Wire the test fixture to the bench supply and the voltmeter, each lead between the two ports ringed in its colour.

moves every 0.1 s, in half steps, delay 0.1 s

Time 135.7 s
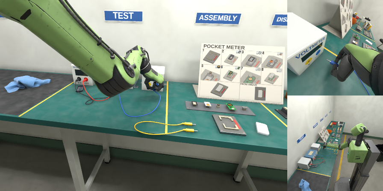C526 R515582430494598521600507496000t519537606i519556608m507545563r490542556e479533347

R504506507499508504500
R502504504
hold
R500500500
hold
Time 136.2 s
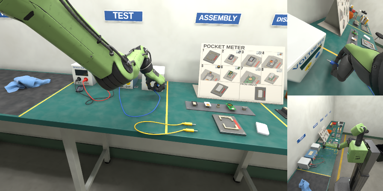C526 R516583432492597521599511488000t519537606i519556608m507545563r490542556e478532351

R501498501
R502498504500500500500
R503500511t500521486i505478482r500501500
R505500518500500503500
R505500524499498504500
R505500527499498504500
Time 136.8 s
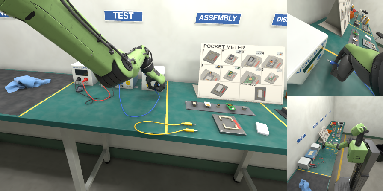C526 R517583434490597521599512488000t519537606i519556608m507545563r490543556e477531354

R504500525499498504500
R502498524499500504500
R501498520499500504500
R502500516500500503500
R503500511501500501500
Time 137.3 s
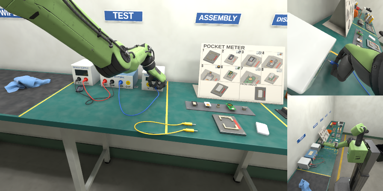C526 R517583440486597520598517489000t519537606i519556608m507545563r490543556e476526362

R502500507
R500498506
R502498504500500500500
hold
hold
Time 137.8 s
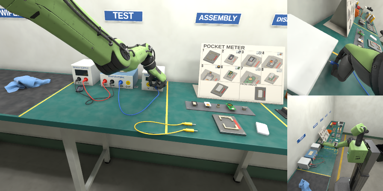C526 R518583441485597520598518489000t518537606i519556608m507545563r490543556e475525364

hold
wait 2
R500500503500500500500
R500500506
R499500510500500503500
R499498513
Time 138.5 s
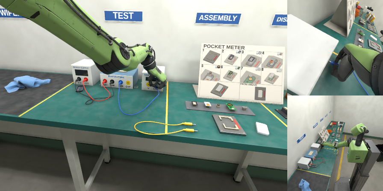C526 R518583442484597520598518489000t518537606i519556608m507545563r490543556e475524365

R499498516500500503500
R499498518502500504500
R496496521t501520487i505477481
R496496521503498503500
R496496518500498503500
